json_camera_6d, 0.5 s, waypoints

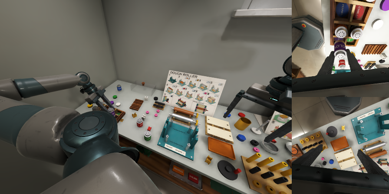R 409 117 400, 0 79 62, -58 -50 64, 128. L -246 91 674, 46 75 48, 17 -61 77, 43. Base. Head 55 38. Camera 607, 0 -78 -62
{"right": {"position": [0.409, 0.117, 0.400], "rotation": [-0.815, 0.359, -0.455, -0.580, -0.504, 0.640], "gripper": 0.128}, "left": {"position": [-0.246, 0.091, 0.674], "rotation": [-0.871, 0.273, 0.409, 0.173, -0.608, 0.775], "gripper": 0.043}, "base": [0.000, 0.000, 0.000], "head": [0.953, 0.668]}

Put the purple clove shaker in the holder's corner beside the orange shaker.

{"right": {"position": [0.409, 0.117, 0.400], "rotation": [-0.815, 0.360, -0.455, -0.580, -0.505, 0.639], "gripper": 0.128}, "left": {"position": [-0.247, 0.105, 0.684], "rotation": [-0.868, 0.284, 0.407, 0.165, -0.609, 0.776], "gripper": 0.033}, "base": [0.000, 0.000, 0.000], "head": [0.953, 0.668]}
